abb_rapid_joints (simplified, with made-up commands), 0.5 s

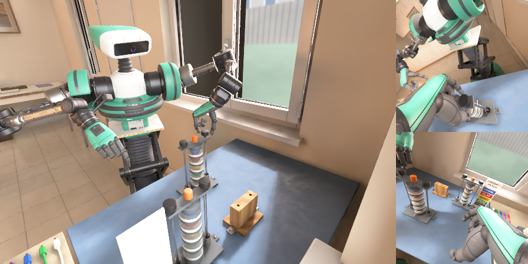R joints 68 65 -58 134 70 -63 54, 416 -87 233, -10 31 -94, 94 34 1, 49, tips 15 3 124, 15 90 125, 6 44 75, -10 40 66, -22 39 59. L joints -48 126 52 94 144 -91 -106, 418 238 258, 0 1 -100, 72 70 1, 25, tips 15 -19 124, 15 -75 126, 6 -43 73, -10 -40 63, -22 -40 57. Torso joints 244. Base. Camera 1095 -56 583, -85 33 -41, 38 92 -5
T_ROB_R: MoveAbsJ [68.5,65.4,-58.1,134.1,69.6,-63.3,53.5], v10, fine, tool0;
T_ROB_R: g_MoveTo 48.7;
T_ROB_R: Set_thumb [14.6,3.3,124.0];
T_ROB_R: Set_index [15.1,90.1,125.4];
T_ROB_R: Set_middle [5.7,43.9,74.6];
T_ROB_R: Set_ring [-9.7,40.2,65.6];
T_ROB_R: Set_little [-21.5,38.8,59.3];
T_ROB_L: MoveAbsJ [-48.0,125.7,52.3,94.1,144.3,-91.4,-106.5], v10, fine, tool0;
T_ROB_L: g_MoveTo 24.5;
T_ROB_L: Set_thumb [15.1,-19.4,124.2];
T_ROB_L: Set_index [15.0,-74.6,125.7];
T_ROB_L: Set_middle [6.3,-43.2,72.5];
T_ROB_L: Set_ring [-9.9,-40.0,62.8];
T_ROB_L: Set_little [-21.8,-39.7,56.9];
Set_torso [243.9];
Set_base [0.0,0.0,0.0];

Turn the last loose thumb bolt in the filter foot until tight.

T_ROB_R: MoveAbsJ [68.5,65.4,-58.1,134.1,69.6,-63.2,53.5], v10, fine, tool0;
T_ROB_R: Set_thumb [14.7,3.4,124.0];
T_ROB_R: Set_index [15.2,90.3,125.4];
T_ROB_R: Set_middle [5.7,44.0,74.7];
T_ROB_R: Set_ring [-9.7,40.2,64.9];
T_ROB_R: Set_little [-21.4,38.9,59.3];
T_ROB_L: MoveAbsJ [-27.8,101.4,39.8,117.8,123.4,-59.8,-40.1], v200, fine, tool0;
T_ROB_L: g_MoveTo 24.9;
T_ROB_L: Set_thumb [14.8,-19.2,124.2];
T_ROB_L: Set_middle [6.3,-43.7,73.8];
T_ROB_L: Set_ring [-10.0,-40.1,65.7];
T_ROB_L: Set_little [-21.4,-39.2,59.3];
